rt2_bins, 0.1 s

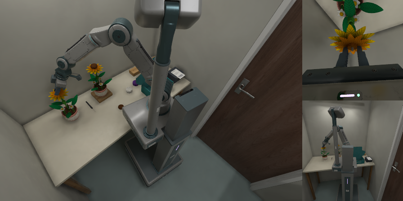R 398 527 284, 9 52 -85, -99 16 0, 22. Base. Camera -379 415 1019, 48 -38 -79, -54 -84 8

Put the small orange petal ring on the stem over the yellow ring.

0 128 128 129 128 128 137 225 128 128 128
